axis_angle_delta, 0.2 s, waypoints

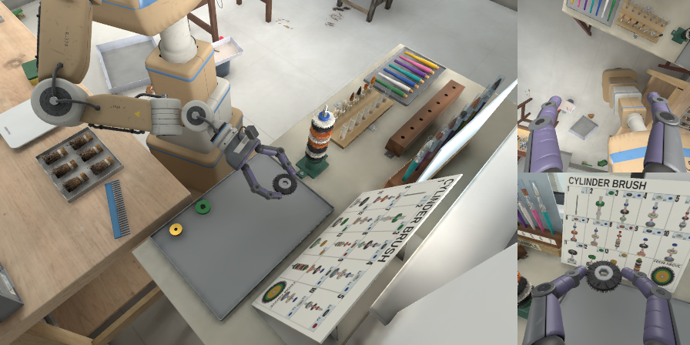R 530 -432 166, 91 -13 -40, -14 -99 0, 51, tips 0 -34 146, 0 34 146. L 421 213 479, 0 0 -100, 0 -100 0, 126, tips 0 75 146, 0 -74 147. Base. Camera 622 -822 804, -20 51 -83, 93 37 1

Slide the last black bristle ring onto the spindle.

right position: 1.8 11.3 8.7; rotation: -0.01 0.01 1.00 11.7; gripper: 3.7; thumb: 0.0 0.8 -0.2; index: 0.0 -1.5 -0.3
left position: 0.0 0.0 0.0; rotation: -0.72 -0.69 0.08 0.1
base: 0.0 0.0 0.1
